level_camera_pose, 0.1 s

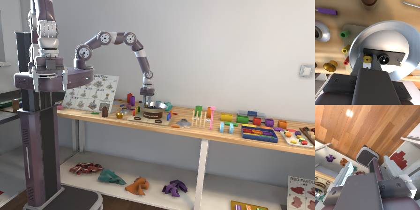R -415 201 940, 0 100 0, -87 0 -49, 94. L -53 445 1691, 0 100 0, 95 0 -33, 25. Base. Camera 1337, 1 25 97, 100 -6 0
R396550485500600500413500451094 L487611673500600500595500467025 B500500500

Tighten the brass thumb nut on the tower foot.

L487612673500600500568501427015
